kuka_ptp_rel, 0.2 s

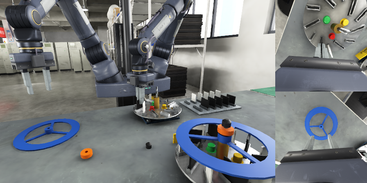R joints 19 17 -7 100 -20 56 -53, 401 -416 172, 0 0 -100, -61 79 0, 46. L joints -23 53 19 101 -43 49 12, 390 -52 77, 0 0 -100, 85 52 0, 3. Torso joints 526. Base. Camera 976 -228 296, -92 26 -28, 28 96 -3

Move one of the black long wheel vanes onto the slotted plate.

L: GRIP(18.8)
